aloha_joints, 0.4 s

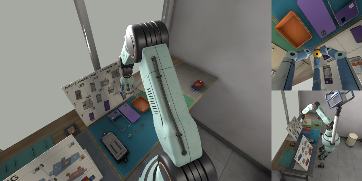R joints 23 39 93 3 43 -50, 497 -216 129, 0 0 -100, 91 41 0, 18, tips 0 -17 146, 16 9 147, -14 9 146. Torso joints 315. Base. Camera 27 155 768, 50 -48 -72, -69 -73 0
[0.405, 0.689, 1.627, 0.047, 0.747, -0.865, 0.13, 0.000, -0.017, 0.146, 0.016, 0.009, 0.147, -0.014, 0.009, 0.146, 0.315, 0.000, 0.000, 0.000]

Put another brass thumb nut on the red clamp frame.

[0.407, 0.690, 1.625, 0.048, 0.749, -0.867, 0.02, 0.000, -0.005, 0.141, 0.000, -0.001, 0.138, -0.001, 0.003, 0.139, 0.315, 0.000, -0.025, 0.000]
